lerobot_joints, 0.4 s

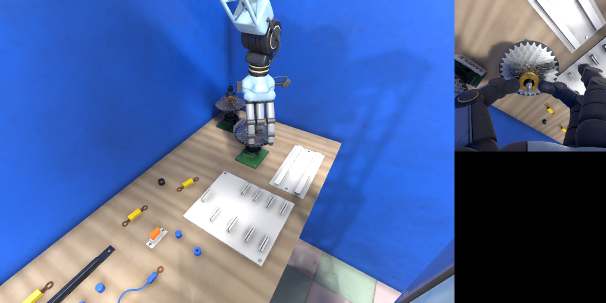R joints -21 77 -44 98 79 44 139, 694 -137 151, -1 0 -100, -90 43 0, 30, tips 0 -30 158, 30 96 176, 0 24 160, -30 95 176. Torso joints 856. Camera 185 282 597, 64 -39 -66, -53 -85 -1
{"j1.pos": -20.7, "j2.pos": 76.5, "j3.pos": -44.3, "j4.pos": 98.4, "j5.pos": 78.8, "j6.pos": 43.8, "j7.pos": 138.7, "grip.pos": 20, "thumb_x.pos": 0.0, "thumb_y.pos": -29.9, "thumb_z.pos": 158.4, "index_x.pos": 30.3, "index_y.pos": 95.7, "index_z.pos": 175.6, "middle_x.pos": 0.0, "middle_y.pos": 23.6, "middle_z.pos": 160.2, "ring_x.pos": -30.3, "ring_y.pos": 95.2, "ring_z.pos": 176.4, "t1.pos": 855.8}

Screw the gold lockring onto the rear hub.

{"j1.pos": -25.2, "j2.pos": 81.6, "j3.pos": -51.4, "j4.pos": 98.2, "j5.pos": 84.8, "j6.pos": 50.6, "j7.pos": 168.1, "grip.pos": 10, "thumb_x.pos": 0.0, "thumb_y.pos": -19.5, "thumb_z.pos": 153.5, "index_x.pos": 30.3, "index_y.pos": 95.3, "index_z.pos": 175.8, "middle_x.pos": 0.0, "middle_y.pos": 9.0, "middle_z.pos": 153.2, "ring_x.pos": -30.3, "ring_y.pos": 95.1, "ring_z.pos": 176.5, "t1.pos": 855.6}
